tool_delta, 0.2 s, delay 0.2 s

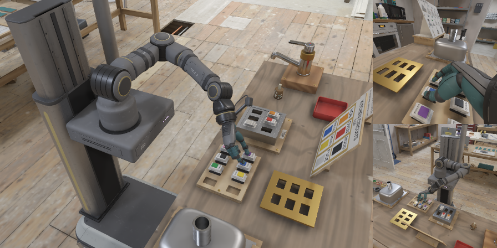R 151 716 656, 57 77 -29, -46 0 -89, 17, tips 13 19 104, 13 60 105, 6 36 62. Base. Camera 787, -3 66 75, 100 4 0

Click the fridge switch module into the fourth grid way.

R479503524500500500500t500500500i500500500m500500500 B500500500
